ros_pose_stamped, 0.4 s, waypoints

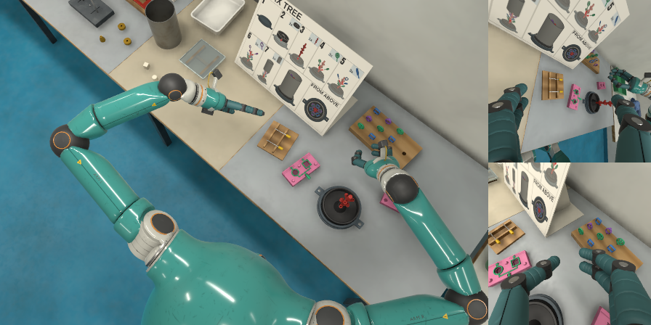R 586 -164 150, 57 38 -73, 61 -79 7, 28, tips 0 -23 145, 12 22 146, -12 22 146. L 519 210 200, 39 -68 -62, -14 -71 68, 126, tips 0 73 146, 12 -71 147, -12 -72 147. Base. Camera 67 -38 1236, 28 16 -95, 46 -89 -1
right_pose: {position: {x: 0.5860, y: -0.1641, z: 0.1499}, orientation: {x: -0.877, y: -0.313, z: -0.355, w: 0.089}}
right_gripper: {position: 0.0281}
right_thumb: {thumb_x: 0.0000, thumb_y: -0.0232, thumb_z: 0.1450}
right_index: {index_x: 0.0115, index_y: 0.0220, index_z: 0.1464}
right_middle: {middle_x: -0.0115, middle_y: 0.0219, middle_z: 0.1460}
left_pose: {position: {x: 0.5192, y: 0.2100, z: 0.1998}, orientation: {x: 0.901, y: 0.010, z: 0.213, w: 0.378}}
left_gripper: {position: 0.1261}
left_thumb: {thumb_x: 0.0000, thumb_y: 0.0733, thumb_z: 0.1458}
left_index: {index_x: 0.0115, index_y: -0.0715, index_z: 0.1471}
left_middle: {middle_x: -0.0115, middle_y: -0.0722, middle_z: 0.1471}
base: {forward: 0.0000, left: 0.0000, turn_left: 0.000}

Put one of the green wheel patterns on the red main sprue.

right_pose: {position: {x: 0.6727, y: -0.1230, z: 0.1178}, orientation: {x: -0.908, y: -0.062, z: -0.404, w: -0.092}}
right_gripper: {position: 0.0279}
left_pose: {position: {x: 0.5194, y: 0.2103, z: 0.1996}, orientation: {x: 0.901, y: 0.009, z: 0.214, w: 0.378}}
left_thumb: {thumb_x: 0.0000, thumb_y: 0.0734, thumb_z: 0.1458}
left_index: {index_x: 0.0115, index_y: -0.0710, index_z: 0.1473}
left_middle: {middle_x: -0.0115, middle_y: -0.0724, middle_z: 0.1472}
